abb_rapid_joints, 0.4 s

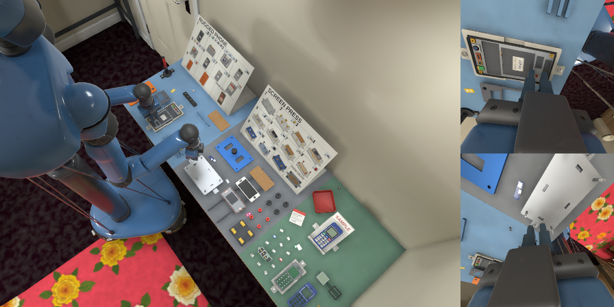R joints 11 -12 126 0 -112 34, 367 -265 92, -1 0 -100, -70 -71 1, 13. L joints -35 -12 115 -1 -102 -55, 336 56 36, 0 0 -100, -100 -1 0, 13. Torso joints 748. Base. Camera 147 -804 1407, 25 32 -92, 79 -61 0
T_ROB_R: MoveAbsJ [10.5,-12.3,125.6,-0.1,-112.3,34.1], vmax, fine, tool0;
T_ROB_R: g_MoveTo 12.5;
T_ROB_L: MoveAbsJ [-35.0,-11.9,114.8,-1.0,-101.6,-54.9], vmax, fine, tool0;
T_ROB_L: g_MoveTo 13.2;
Set_torso [747.9];
Set_base [0.0,0.0,0.0];

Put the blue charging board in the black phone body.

T_ROB_R: MoveAbsJ [11.4,-7.2,120.5,-0.2,-112.2,12.2], vmax, fine, tool0;
T_ROB_R: g_MoveTo 27.8;
T_ROB_L: MoveAbsJ [-27.0,-13.9,121.0,-0.6,-105.6,-55.7], vmax, fine, tool0;
Set_base [0.0,-0.1,0.0];
